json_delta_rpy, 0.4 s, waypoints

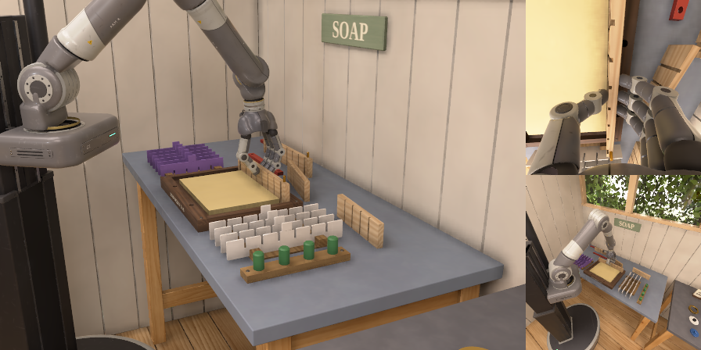R 527 301 85, 8 5 -100, 80 59 10, 11, tips 0 -19 176, 30 15 178, 0 15 178, -30 16 178. Base. Camera 886 -1234 575, -21 93 -31, 98 22 -2

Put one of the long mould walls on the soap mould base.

{"arm": {"position": {"x": 0.3, "y": 1.0, "z": 11.3}, "grip": 0.14, "thumb": {"thumb_x": 0.0, "thumb_y": -6.1, "thumb_z": 0.3}, "index": {"index_x": 0.0, "index_y": 6.7, "index_z": 0.2}, "middle": {"middle_x": 0.0, "middle_y": 6.7, "middle_z": 0.2}, "ring": {"ring_x": 0.0, "ring_y": 6.5, "ring_z": 0.3}}}
